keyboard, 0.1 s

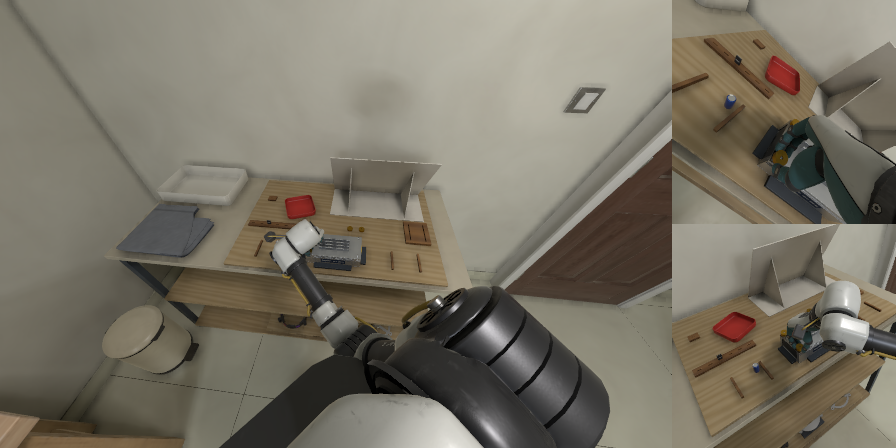R -95 641 493, 0 100 -1, 1 1 100, 16, tips 16 32 124, 24 63 125, 6 62 124, -10 40 60, -21 40 54. Base. Head -39 45. Camera 719, 0 72 70, 100 0 0

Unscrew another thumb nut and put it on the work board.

> d1 q11 x15 thumb 0 -1 1
